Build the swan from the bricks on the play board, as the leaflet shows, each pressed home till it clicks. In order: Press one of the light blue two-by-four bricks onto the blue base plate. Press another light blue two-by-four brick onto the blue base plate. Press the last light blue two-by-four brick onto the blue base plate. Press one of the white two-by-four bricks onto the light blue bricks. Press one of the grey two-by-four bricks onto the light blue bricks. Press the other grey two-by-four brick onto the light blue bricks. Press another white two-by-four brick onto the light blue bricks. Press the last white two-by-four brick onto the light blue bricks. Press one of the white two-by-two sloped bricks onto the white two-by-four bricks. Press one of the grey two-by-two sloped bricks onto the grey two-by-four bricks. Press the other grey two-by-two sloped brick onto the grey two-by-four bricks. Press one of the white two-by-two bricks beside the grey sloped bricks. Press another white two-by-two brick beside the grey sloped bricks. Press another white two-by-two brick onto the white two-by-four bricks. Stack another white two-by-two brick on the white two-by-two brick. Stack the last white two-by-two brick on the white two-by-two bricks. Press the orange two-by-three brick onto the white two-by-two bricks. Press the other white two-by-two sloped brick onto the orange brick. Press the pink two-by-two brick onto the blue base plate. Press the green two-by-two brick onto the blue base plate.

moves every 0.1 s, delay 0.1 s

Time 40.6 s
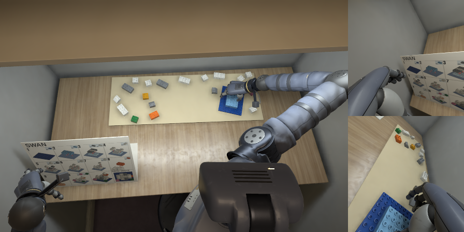C568 R578759378502600508403500522052t515501624i515592625m506544573r490541562l478540556e637651334 L400692263500600500573500432096t515512623i521394624m504394625r487393622l472396602e418683176

R465500537512498498500r500500502
R476500543513498498500r500500502l500500502
R493500548513498498500
R508500549513497498500r500500502l501500501
R514501544511498498500
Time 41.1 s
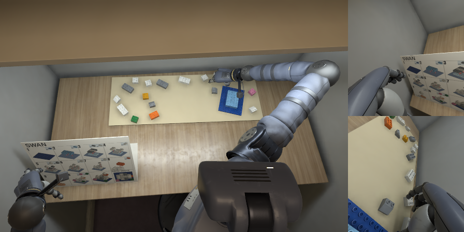C568 R567759402506595530402500519054t515500624i515593625m506544574r490541565l478539559e628655346 L399692264500600500573500432096t515512623i521394624m504394625r487393622l472396602e418683176

R513503536509498499500
R509505525507499499500
R504506516505499499500
R502505508
hold
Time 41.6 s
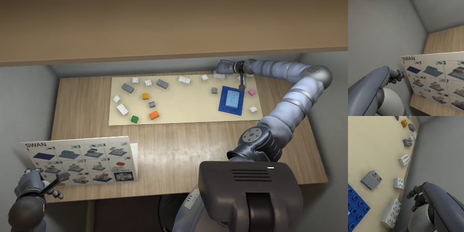C568 R573761417507590543401500516054t515500624i515593625m506544574r490541566l479539559e628664347 L399692264500600500573500432096t515512623i521394624m504394625r487393622l472396602e418683176

hold
hold
R499507501
R499515503t500504500i500495500
R499517502t500505500i500494500
R500515501t500505500i500494500
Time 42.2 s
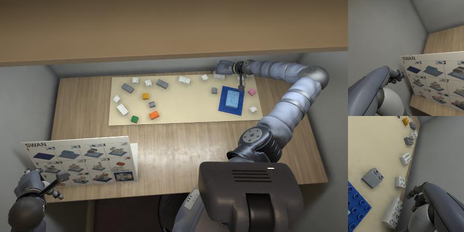C568 R573764418507590543401500516052t515501624i515592625m506544574r490541566l479539559e627667348 L399692263500600500573500432096t515512623i521394624m504394625r487393622l472396602e418683176

R500511500t500505500i500494500
R500507500t500505500i500494500
R500504499t500504500i500494500
Rt500499500i500499500
Rt501511500i501489500m500500499r500500499l500500499
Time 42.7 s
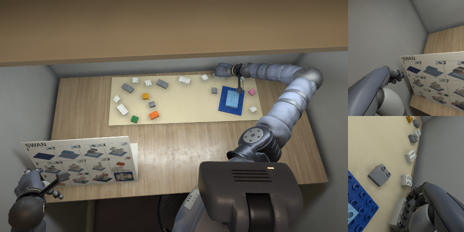C568 R572770418507590543401500516041t515507624i515583625m506544574r490541566l479539559e625670350 L399692264500600500573500432096t515512623i521394624m504394625r487393622l472396602e418683176

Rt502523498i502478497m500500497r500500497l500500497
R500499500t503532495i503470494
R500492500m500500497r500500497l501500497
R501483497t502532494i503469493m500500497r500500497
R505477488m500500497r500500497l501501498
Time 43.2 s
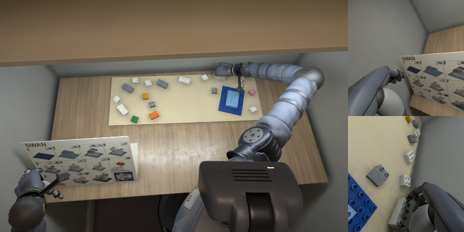C568 R572767418507590543401500516038t516510624i515582625m506544571r490541562l479540556e625669349 L399692264500600500573500432096t515512623i521394624m504394625r487393622l472396602e418683176

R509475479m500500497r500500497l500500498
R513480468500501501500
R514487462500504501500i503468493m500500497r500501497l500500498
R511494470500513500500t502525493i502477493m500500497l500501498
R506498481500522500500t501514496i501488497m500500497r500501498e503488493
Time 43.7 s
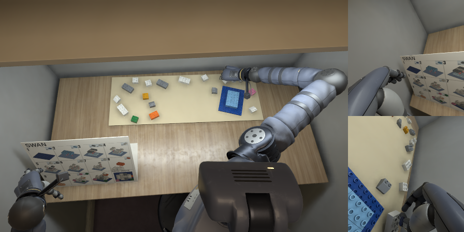C568 R578757403509590543402500521000t517539619i518552619m506544566r490541558l479540553e634658340 L399692263500600500573500432096t515512623i521394624m504394625r487393622l472396602e418683176

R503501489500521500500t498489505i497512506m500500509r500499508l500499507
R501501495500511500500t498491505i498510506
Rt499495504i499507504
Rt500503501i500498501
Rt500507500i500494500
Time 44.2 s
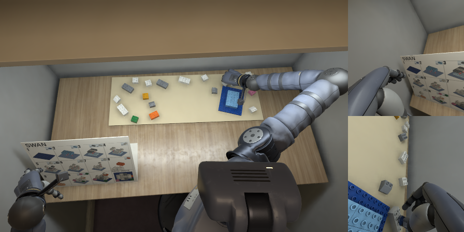C568 R580757399519590540410500543004t515533625i516560626m506544574r490540566l479539559e635654338 L399692264500600500573500432096t515512623i521394624m504394625r487393622l472396602e418683176

Rt500507500i500494500
Rt500499500i500499500
R501500500499504500500t500488500i499512500
R503500501498509501500t500479500i499522500
R506500501497515501500t500474500i499527500
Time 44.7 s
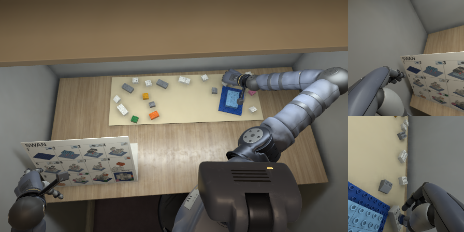C568 R580757399520590538412500547007t515531625i516562626m506544574r490540566l479539559e634654338 L399692264500600500573500432096t515512623i521394624m504394625r487393622l472396602e418683176

R510499502497519501500t500473499i500527499
R514499501496523502500i500518499
R517499500495527503500
R519499500495529503500t500496500
R519500501496529504500
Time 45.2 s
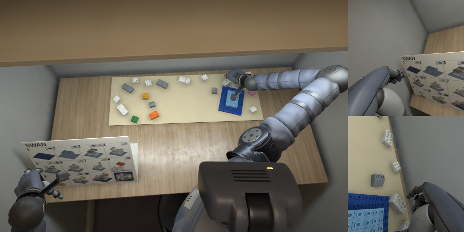C568 R587757399528594520439501579053t515501624i515593625m506544574r490540566l479539559e633652339 L399692264500600500573500432096t515512623i521394624m504394625r487393622l472396602e418683176

R516500503497529504500
R513500504497529504500
R508500505497529505500
R504500506497528506500
R499500508498528506500
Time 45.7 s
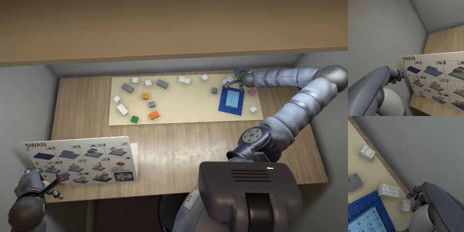C568 R594757400525597499489504599054t515499624i515594625m506544574r490540566l479539559e633654340 L399692264500600500573500432096t515512623i521394624m504394625r487393622l472396602e418683176

R495500511499529505500
R491501512500529505500
R488501513501528505500
R487502513501528505500
R486503512501528506500
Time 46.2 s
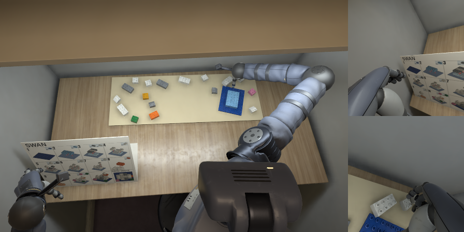C568 R590758406510599489542506591054t515499624i515594625m506544574r490540566l479539559e629663346 L399692264500600500573500432096t515512623i521394624m504394625r487393622l472396602e418683176

R487503510502526505500
R491503507502522504500
R495503504502516503500
R497504502502511501500
R499503501501506500500
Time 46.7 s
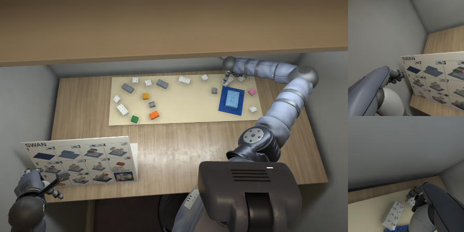C568 R584760410498600490574508567054t515500624i515594625m506544574r490540566l479539559e623672352 L399692264500600500573500432096t515512623i521394624m504394625r487393622l472396602e418683176

hold
hold
hold
R499507499
R498514499499501500500t500505500i500495500
R498516500i500494500
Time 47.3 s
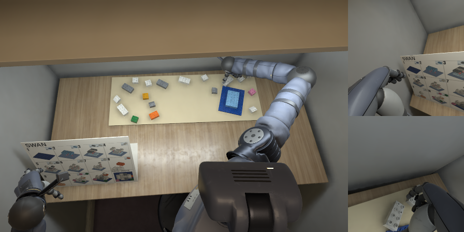C568 R584761410498600491576508564054t515500624i515594625m506544574r490540566l479539559e621673353 L399692263500600500573500432096t515512623i521394624m504394625r487393622l472396602e418683176

R499514501500500500500t500505500i500494500
R500511500t500505500i500494500
R501508500t500505500i500494500
Rt500505500i500495500
Rt501500500i500499500
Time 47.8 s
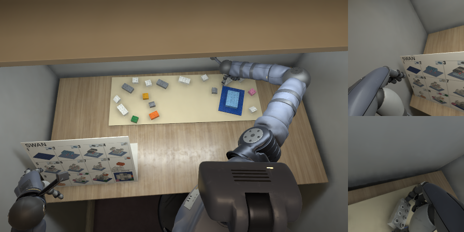C568 R584768410498600490577508564042t515507624i515584625m506544574r490540566l479539559e619677354 L399692264500600500573500432096t515512623i521394624m504394625r487393622l472396602e418683176

Rt501511500i501489500m500500499r500500499l500500499
Rt501523498i502477497m500500497r500500497l500500497
R500499499t502532495i503469494l501500497
R500491498500497500500m500500497r500500497
R500482496501494500500t502532494i503469493m500500497r500500497l501501498
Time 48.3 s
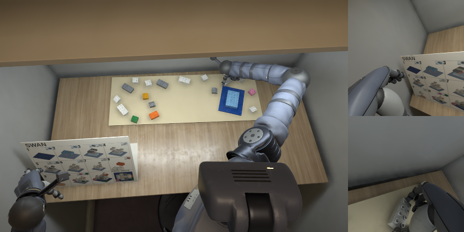C568 R584768410497600490576508564039t515509624i515582625m506544572r490540563l479539557e619677354 L399692264500600500573500432096t515512623i521394624m504394625r487393622l472396602e418683176

R502476487502488500500m500500497l501501498
R504476474503482500500m500500497r500500497l500500498
R506482460504477500500m500500497l500500498
R507491451504475500500m500500497r499501497l500500498e522464476
R506497453503476501500e518470477
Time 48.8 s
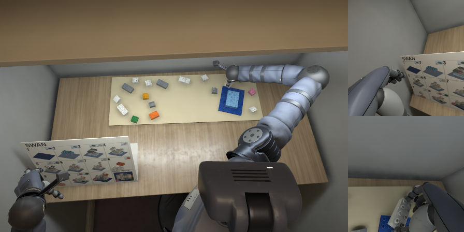C568 R585758399500600495557504582038t515510624i515582625m506544567r491540559l479540554e628663347 L399692264500600500573500432096t515512623i521394624m504394625r487393622l472396602e418683176

R505501460503480501500m500500497l500501498e511476483
R504506471502485501500e504485491
R502508482501490501500m500501498r500501499l500501499e502494496
R501505492500495501500
hold
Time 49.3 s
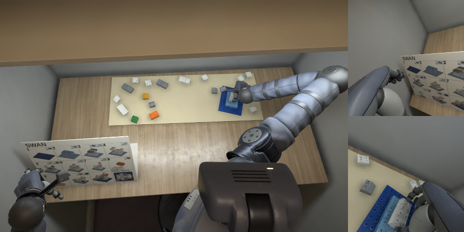C568 R587759381500600500526500597038t515510624i515582625m506544563r490541557l478541551e633653339 L399692263500600500573500432096t515512623i521394624m504394625r487393622l472396602e418683176

R500500500r500501499
R500500500
R500500500500500499500
R501501501500497497500
R500502501501494495500
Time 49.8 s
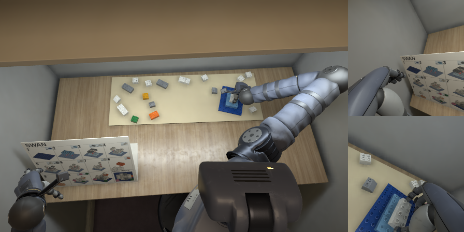C568 R587759380500600500524500597039t515510624i515582625m506545563r490542556l478541551e634653339 L399692264500600500573500432096t515512623i521394624m504394625r487393622l472396602e418683176

R500504501501495496500
R500506500
R500506500
R500505500
R500504500
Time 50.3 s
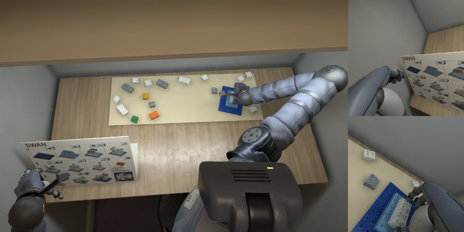C568 R587762380505600501519498598039t515510624i515582625m506545563r490542556l478541551e633654340 L399692264500600500573500432096t515512623i521394624m504394625r487393622l472396602e418683176

R501505500
R501506500
R501507499499500500500
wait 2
R501508499t504537492i504464491r500501500
R501510499498500500500t504540490i504461489
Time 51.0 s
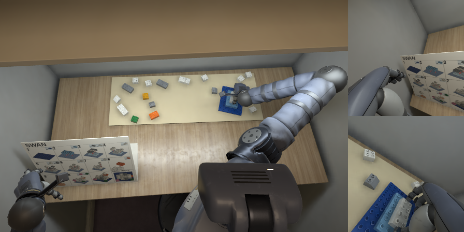C568 R587762380505600501519498598039t515510624i515582625m506545563r490542556l478541551e632655341 L399692263500600500573500432096t515512623i521394624m504394625r487393622l472396602e418683176

R501512499t504541490i504460489
R501513499
R498512499499501500500i507460489
R496511499500501500500
R502511498500500500500
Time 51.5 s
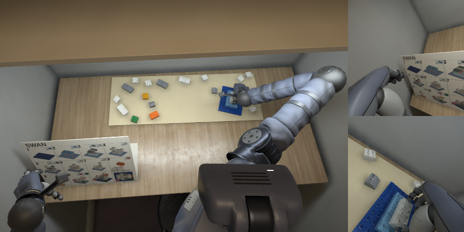C568 R587763380505600501519498598038t513510624i515582625m506545563r490543556l478541551e632656342 L399692263500600500573500432096t515512623i521394624m504394625r487393622l472396602e418683176

R507510498
R501510499496499501500
R495510501494500501500
R500510500
R506510498
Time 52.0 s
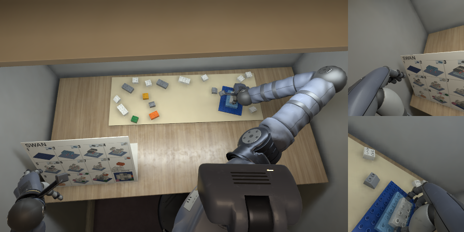C568 R587763380504600499520501598038t515510624i517582625m506545563r490543556l478541551e632656341 L399692263500600500573500432096t515512623i521394624m504394625r487393622l472396602e418683176

R504510498499499500500
R499510498500499499500
R498510499
hold
hold
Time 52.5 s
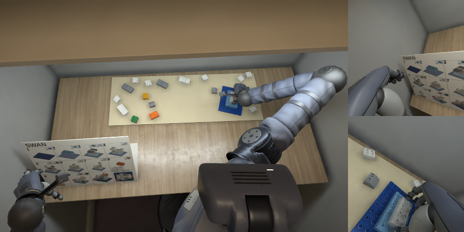C568 R588763380504600500519499598038t516510624i518582625m506545563r490543556l478541551e632655341 L399692263500600500573500432096t515512623i521394624m504394625r487393622l472396602e418683176

hold
R500507499499500500500
R500503499500500500500t502532494i501469493
R500501500500499500500t500511499i499489499
R500500500t500499500i500501500
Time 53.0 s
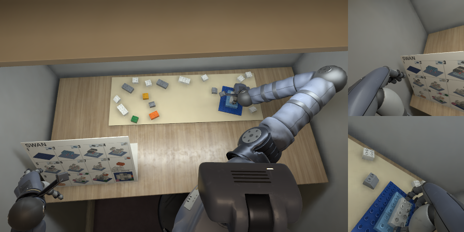C568 R588763380505600501520498598039t516510624i517582625m506545563r490543556l478541551e632655341 L399692263500600500573500432096t515512623i521394624m504394625r487393622l472396602e418683176

Rt500498500i501502500
Rt500498500i501503500
R500499500t500497500i501503500
R500497500t500493500i499509500m500499505r500498503l500500503
R500490500t499495500i498506500m500499506r500499503l500499503
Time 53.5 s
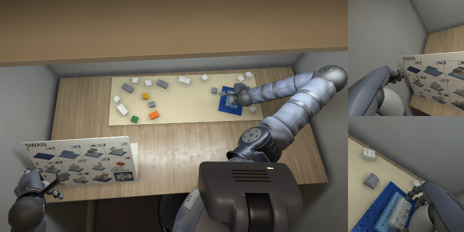C568 R588763380505600500519499598046t516505624i518587625m506545563r490543556l478541551e632655341 L399692264500600500573500432096t515512623i521394624m504394625r487393622l472396602e418683176

R497484500500499500500t499498500i498502500m500500506r500498506l501498506
R484487503500495500500m500500506r500499504
R469494507500489500500t500498500i499502500m500500505l500500503
R457499510500484501500m500499504r500500502l500500502
R450500512500482501500r500500502
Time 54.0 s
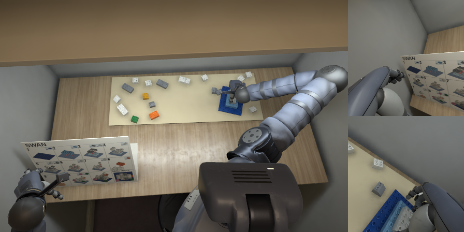C568 R579757382504600501508499600053t515500624i515592625m506544573r490541563l478540558e632654341 L399692263500600500573500432096t515512623i521394624m504394625r487393622l472396602e418683176

R447500512500482501500m500500501r500500502
R447500511500482501500r500500502l500500501
R448500511500481501500
R448500511500481501500
R448500511500481501500
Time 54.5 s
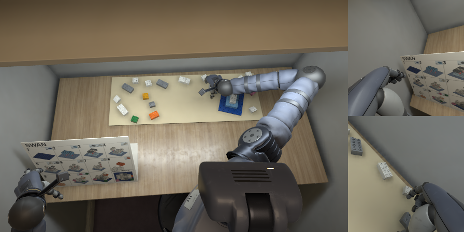C568 R550757390503600502473499596054t515499624i515593625m506544574r490541566l478539559e626668349 L399692264500600500573500432096t515512623i521394624m504394625r487393622l472396602e418683176

R448500511500481501500
R447500512500481501500
R447499512500482500500
R448500511499482500500
R448500511499481501500e463518514
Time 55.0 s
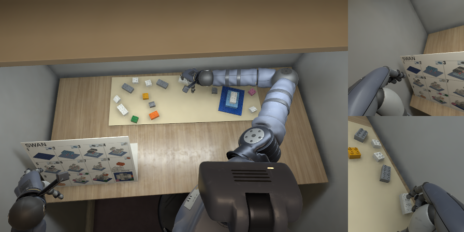C568 R521757397501600501441500581054t515499624i515593625m506544574r490541566l478539560e612683358 L399692264500600500573500432096t515512623i521394624m504394625r487393622l472396602e418683176

R448500511500481501500
R449500511500482501500
R455502510500484501500
R463504509500486501500
R475507506500490500500
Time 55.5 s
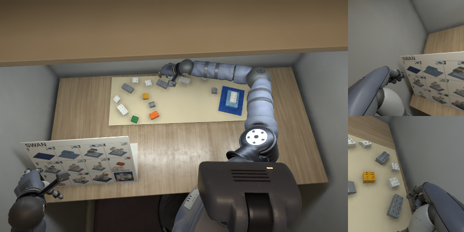C568 R494758403500600500418500557054t515499624i515593625m506544574r490541566l478539560e591692364 L399692264500600500573500432096t515512623i521394624m504394625r487393622l472396602e418683176

R485510503501493500500
R493506501
R499502500
hold
R501500500
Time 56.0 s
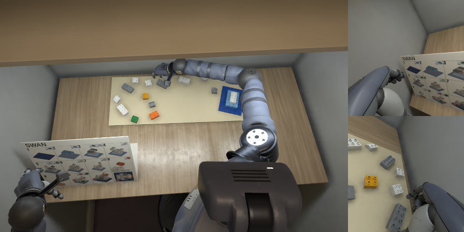C568 R489761404500600500413500550054t515499624i515593625m506544574r490541566l478539560e583695365 L399692264500600500573500432096t515512623i521394624m504394625r487393622l472396602e418683176

R500501500
R500507499
R501514499500499500500t500505500i500496500
R501516499i500495500
R501515499t500505500i500495500
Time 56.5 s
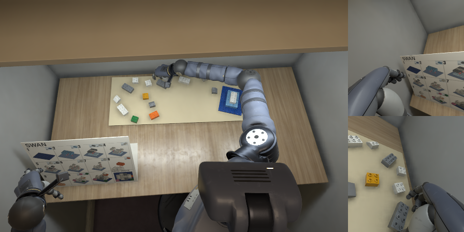C568 R489765404500600500413500550050t515502624i515591625m506544574r490541566l478539560e582696365 L399692264500600500573500432096t515512623i521394624m504394625r487393622l472396602e418684176

R500511500t500505500i500495500
R500508500t500505500i500495500
Rt500505500i500495500
Rt500504500i500495500
Rt500504500
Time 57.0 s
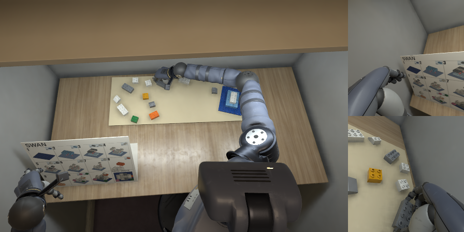C568 R489769404500600500413500549040t515508624i515584625m506544574r490541566l478539560e581698364 L399692264500600500573500432096t515512623i521394624m504394625r487393622l472396602e418683176

Rt500516499i501484499m500500497r500500498l501500498
R500499500t502527496i503473496r500500497
R501491500500502500500t502531495i503470494m500500497l501500497
R503482499500504500500t502532494i503469493m500500497r500500497
R510474498500508500500m500500497r500500497l500500498e514486503
R518471496500511500500t503532494m500500497l500500498
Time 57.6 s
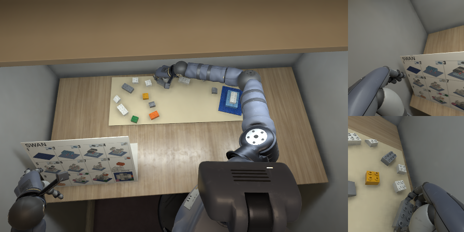C568 R490764404500600500415500553038t515510624i515582625m506544570r490541562l479539556e583697364 L399692264500600500573500432096t515512623i521394624m504394625r487393622l472396602e418683176

R532474493500514500500m500500497r500500497l500501498
R543480490499516500500
R549487489499517500500m500500497r500501497l500501498
R551494489500517500500
R551498489500517500500
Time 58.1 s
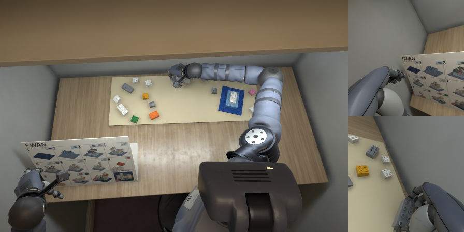C568 R511753399500600500434500575038t515510624i515582625m506544565r491541558l479541553e601688362 L399692264500600500573500432096t515512623i521394624m504394625r487393622l472396602e418683176

R551500488499518500500m500501498r499501499l500501498
R551500488499518500500
R551500489499517499500
R551500489499517499500
R551501489500517500500
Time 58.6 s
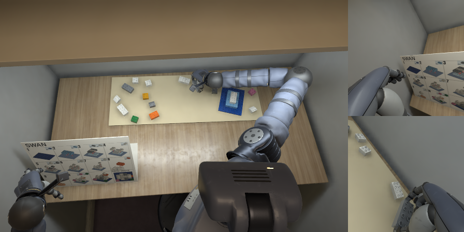C568 R538753392500600500462500592038t515510624i515582625m506545563r490542557l478542551e620675354 L399692264500600500573500432096t515512623i521394624m504394625r487393622l472396602e418683176

R551501489500517500500
R551500489499517500500
R551500488499517499500e516475481
R551500488500517499500
R551500489500517500500
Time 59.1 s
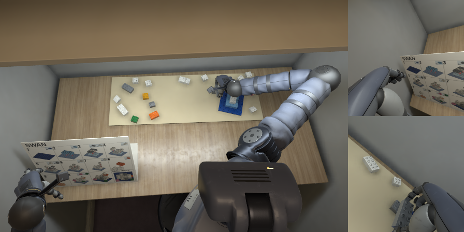C568 R566753385500600500493500600038t515510624i515582625m506545563r490542557l478542551e631659344 L399692264500600500573500432096t515512623i521394624m504394625r487393622l472396602e418683176

R550501489500517500500
R544501490500515500500
R537502492499512499500
R526505495499509499500
R516507497500506500500
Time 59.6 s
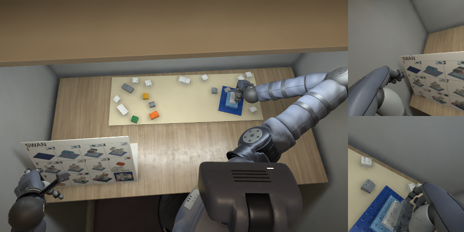C568 R590754379500600500521500598038t515510624i515582625m506545563r490542557l478542551e636647334 L399692263500600500573500432096t515512623i521394624m504394625r487393622l472396602e418683176

R508505498500503500500
hold
R500500500
hold
R500501500
R501503501500501499500
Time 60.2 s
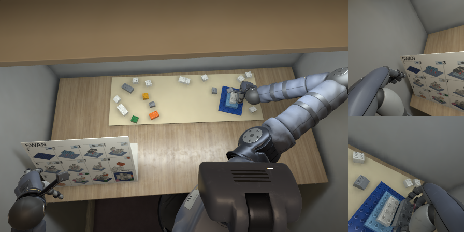C568 R593756379500600500525500597038t515510624i515582625m506545563r490542557l478542551e636647333 L399692264500600500573500432096t515512623i521394624m504394625r487393622l472396602e418683176

R502505501
R501507501
R500509500
R499510500
R500510500
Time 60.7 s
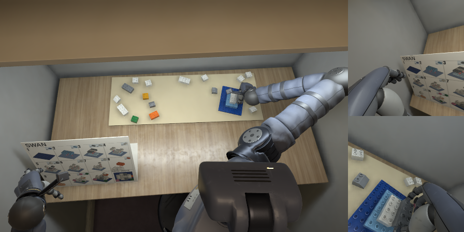C568 R593759379501600500525500597038t515510624i515582625m506545563r490542557l478542551e635650335 L399692264500600500573500432096t515512623i521394624m504394625r487393622l472396602e418683176

R500507500
R500505500
R500505499
R500505499
R499508499499500500500
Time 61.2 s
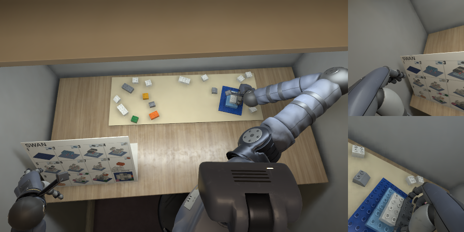C568 R593762379501600500525500597038t515510624i515582625m506545563r490542557l478542551e635652337 L399692263500600500573500432096t515512623i521394624m504394625r487393622l472396602e418683176

R499510499498500500500
R500510499
hold
hold
R500505499
R500502500t502524497i502476497r500501499
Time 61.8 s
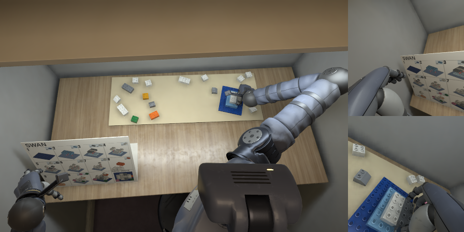C568 R593763379501600499525500597038t515511624i515583625m506545563r490542557l478542551e634653338 L399692263500600500573500432096t515512623i521394624m504394625r487393622l472396602e418683176

R500501500500500500500t501508500i501492500r500501500
R500500500t500499500i500501500r500499500
Rt500498500i500502500r500499500
Rt500498500i500503500
R500500500t500497500i500504500
R500497501t500493500i500507500m500499505r500498503l500498504
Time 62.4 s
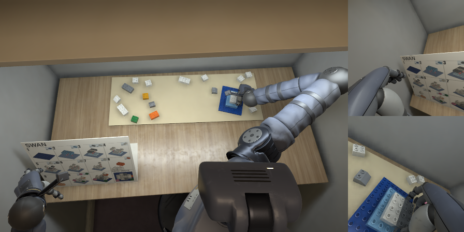C568 R593763379501600499525500597043t515507624i515586625m506545563r490542556l478542551e634653338 L399692264500600500573500432096t515512623i521394624m504394625r487393622l472396602e418684176

R500489500t500495500i500504500m500498507r500499506l500499503
R497483500m500499507r500499505l501498506
R483486502500496500500m500500506l501499504
R467494504500492500500t500497500i500503500r500500502l500500503
R454500505500489500500m500500503r500500502l500500502
